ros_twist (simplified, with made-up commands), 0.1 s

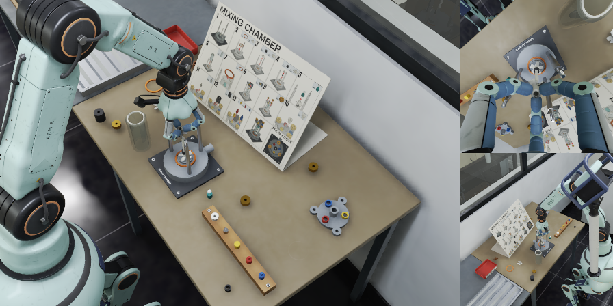R 373 104 160, -1 0 -100, 88 47 -1, 12, tips 0 -15 132, 12 7 132, -11 6 132. Base. Camera -9 -684 1235, 33 49 -81, 82 -57 -1

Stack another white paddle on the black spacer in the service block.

twist: {linear: {x: 0.000, y: 0.000, z: 0.000}, angular: {x: 0.00, y: 0.00, z: 0.00}}
gripper: {position: 0.000}
thumb: {thumb_x: 0.000, thumb_y: 0.000, thumb_z: 0.000}
index: {index_x: 0.000, index_y: 0.000, index_z: 0.000}
middle: {middle_x: 0.000, middle_y: 0.000, middle_z: 0.000}
cmd_vel: {linear: {x: 0.000, y: 0.000}, angular: {z: 0.00}}
